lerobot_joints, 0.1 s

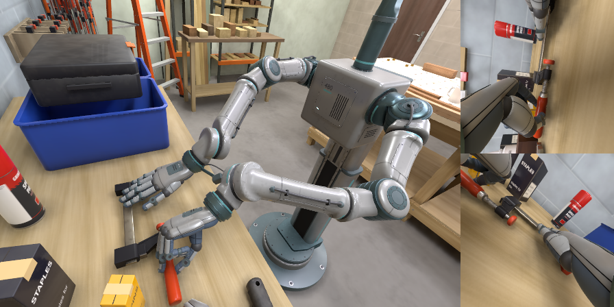R joints 102 -11 43 43 -84 -46 87, 756 62 -23, 23 0 -97, 97 -4 23, 27, tips 55 104 75, 27 141 91, 4 150 97, -18 142 92, -40 120 81. L joints 61 32 130 71 1 64 163, 778 258 19, 41 52 -75, -89 42 -19, 0, tips 16 -37 120, 15 -68 123, 7 -35 83, -9 -30 75, -17 -31 66. Torso joints 788. Camera 801 469 470, -40 -68 -61, -89 44 9
{"right_j1.pos": 101.6, "right_j2.pos": -10.7, "right_j3.pos": 42.6, "right_j4.pos": 43.2, "right_j5.pos": -84.2, "right_j6.pos": -46.0, "right_j7.pos": 87.5, "right_grip.pos": 29, "right_thumb_x.pos": 55.0, "right_thumb_y.pos": 103.9, "right_thumb_z.pos": 74.5, "right_index_x.pos": 27.0, "right_index_y.pos": 141.2, "right_index_z.pos": 91.1, "right_middle_x.pos": 4.4, "right_middle_y.pos": 149.7, "right_middle_z.pos": 97.0, "right_ring_x.pos": -17.7, "right_ring_y.pos": 142.4, "right_ring_z.pos": 91.8, "right_little_x.pos": -39.9, "right_little_y.pos": 120.2, "right_little_z.pos": 81.3, "left_j1.pos": 60.7, "left_j2.pos": 31.9, "left_j3.pos": 130.0, "left_j4.pos": 70.9, "left_j5.pos": 0.5, "left_j6.pos": 64.1, "left_j7.pos": 162.9, "left_grip.pos": 0, "left_thumb_x.pos": 16.5, "left_thumb_y.pos": -37.4, "left_thumb_z.pos": 119.6, "left_index_x.pos": 15.0, "left_index_y.pos": -67.8, "left_index_z.pos": 122.7, "left_middle_x.pos": 6.7, "left_middle_y.pos": -34.7, "left_middle_z.pos": 82.9, "left_ring_x.pos": -8.7, "left_ring_y.pos": -30.4, "left_ring_z.pos": 75.2, "left_little_x.pos": -17.3, "left_little_y.pos": -31.3, "left_little_z.pos": 66.3, "t1.pos": 788.1}

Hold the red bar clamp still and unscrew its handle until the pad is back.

{"right_j1.pos": 100.5, "right_j2.pos": -10.9, "right_j3.pos": 43.6, "right_j4.pos": 41.5, "right_j5.pos": -82.5, "right_j6.pos": -46.7, "right_j7.pos": 85.1, "right_grip.pos": 25, "right_thumb_x.pos": 55.1, "right_thumb_y.pos": 103.8, "right_thumb_z.pos": 74.4, "right_index_x.pos": 26.9, "right_index_y.pos": 141.0, "right_index_z.pos": 90.6, "right_middle_x.pos": 3.3, "right_middle_y.pos": 142.3, "right_middle_z.pos": 104.5, "right_ring_x.pos": -17.7, "right_ring_y.pos": 142.5, "right_ring_z.pos": 91.9, "right_little_x.pos": -39.2, "right_little_y.pos": 120.7, "right_little_z.pos": 80.9, "left_j1.pos": 71.6, "left_j2.pos": 24.6, "left_j3.pos": 126.2, "left_j4.pos": 53.6, "left_j5.pos": 10.9, "left_j6.pos": 74.6, "left_j7.pos": 146.3, "left_grip.pos": 0, "left_thumb_x.pos": 20.4, "left_thumb_y.pos": -69.3, "left_thumb_z.pos": 100.9, "left_index_x.pos": 23.0, "left_index_y.pos": -26.6, "left_index_z.pos": 104.9, "left_middle_x.pos": 6.7, "left_middle_y.pos": -32.8, "left_middle_z.pos": 79.0, "left_ring_x.pos": -8.7, "left_ring_y.pos": -29.5, "left_ring_z.pos": 71.3, "left_little_x.pos": -16.3, "left_little_y.pos": -30.8, "left_little_z.pos": 62.4, "t1.pos": 787.7}
